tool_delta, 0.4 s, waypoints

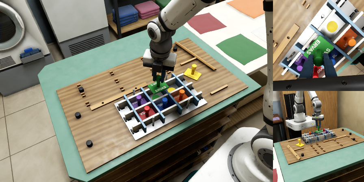R 59 576 541, 0 100 1, 96 0 -29, 20. Base. Camera 719, -4 77 64, 100 5 0

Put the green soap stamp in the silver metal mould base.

R497494518501500500490 B500500500
